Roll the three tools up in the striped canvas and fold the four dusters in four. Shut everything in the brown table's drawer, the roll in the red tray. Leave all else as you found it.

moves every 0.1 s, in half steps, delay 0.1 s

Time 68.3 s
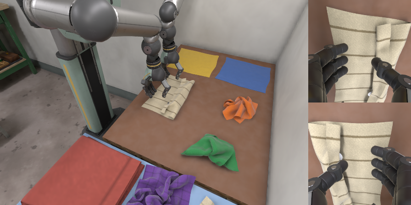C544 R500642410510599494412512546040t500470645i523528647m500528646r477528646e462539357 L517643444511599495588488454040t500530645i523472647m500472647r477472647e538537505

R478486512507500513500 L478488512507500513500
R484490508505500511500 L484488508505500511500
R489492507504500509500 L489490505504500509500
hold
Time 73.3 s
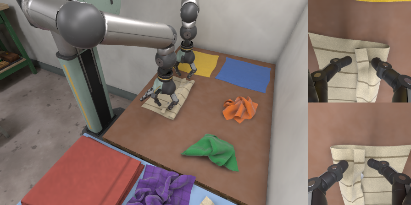C544 R507645392500600500411500546033t500471645i523602630m500522646r477601630e456540351 L535646448500600500588500453033t500529645i523401632m500479646r477399631e540538513

Lt500498500i500496496r500497497
Li500497497
R498498501 Li500498498m500499500
hold
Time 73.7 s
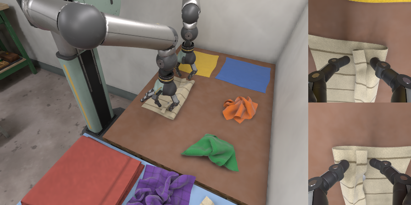C544 R508645391500600500411500546034t500473645i523602629m500525647r477603629e456540351 L536646448500600500588500453034t500527645i523398629m500476647r477400631e540539513

R498500501
R498504501 L498502501
R498508501 L498508501
R498512501 L498512501
R497516503 L500516500500498500500
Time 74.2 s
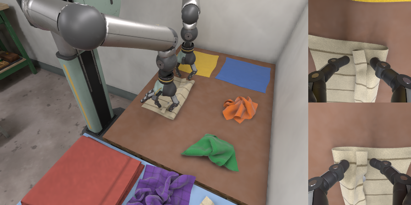C544 R508646391500600500411500546034t500473645i523602629m500525647r477603629e456541351 L535647448500600500588500453034t500527645i523397629m500475647r477400631e540539512

R497516503 L500518500
R498516501500502500500 L499518502
R498514501 L496514501
R496510501 L498508501
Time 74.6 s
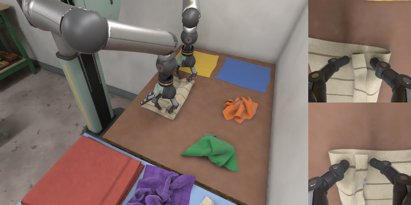C544 R508650391500600500411500546034t500473645i523602629m500525647r477603629e457543351 L536651448500600500589500454034t500527645i523397629m500475647r477400631e540542512

R498504501
L499500502
hold
hold
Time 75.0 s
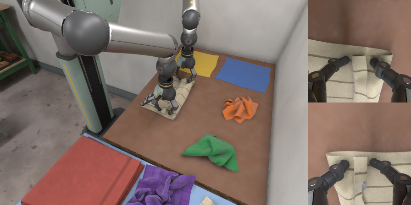C544 R508652391500600500412500547034t500473645i523602629m500525647r477603629e457544351 L536653448500600500589500454034t500527645i523397629m500475647r477400631e540543511

L498498501
R496498501t500503500m500497500 Lt500497500m500503500r500498498
Rt500506500m500495500 L494498502t500495500m500505500
R495498503m500495500 L493498504
R495498503t500506500m500495500 L493498504t500495500m500505500
R495498503t500506500m500495500 L495498503t500495500m500505500
